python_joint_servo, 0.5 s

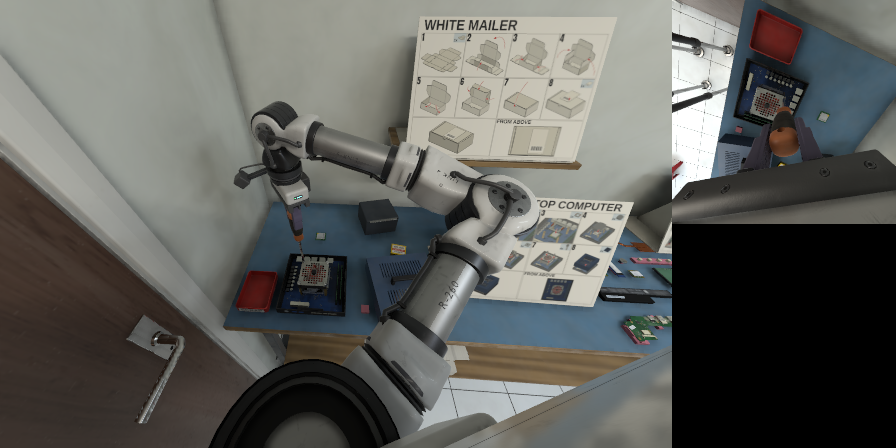R joints 65 104 -73 115 -71 99 -50, 653 -38 244, 0 -1 -100, 97 24 0, 31. Torso joints 677. Base. Head -16 45. Camera 248 -23 621, 68 -20 -71, -28 -96 0
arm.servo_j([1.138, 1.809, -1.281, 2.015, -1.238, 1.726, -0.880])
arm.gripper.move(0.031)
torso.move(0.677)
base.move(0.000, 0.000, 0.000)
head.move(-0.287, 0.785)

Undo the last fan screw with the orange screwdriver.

arm.servo_j([1.140, 1.799, -1.279, 2.019, -1.238, 1.737, -2.060])
arm.gripper.move(0.021)
head.move(-0.285, 0.785)
